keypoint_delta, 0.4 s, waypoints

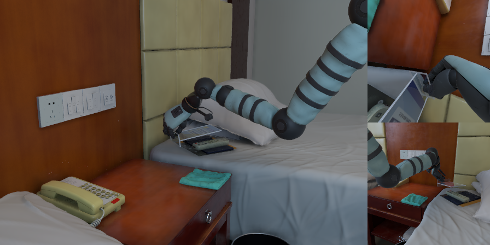R -35 348 1303, -7 73 68, -89 26 -37, 0, tips 15 38 124, 21 53 126, 5 52 125, -11 47 121, -28 48 109. Base. Camera 1007, 0 22 97, 100 0 0

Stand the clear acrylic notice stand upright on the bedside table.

R492499553578499481575498500t501526488i498481491m500493497r500498499l500500500
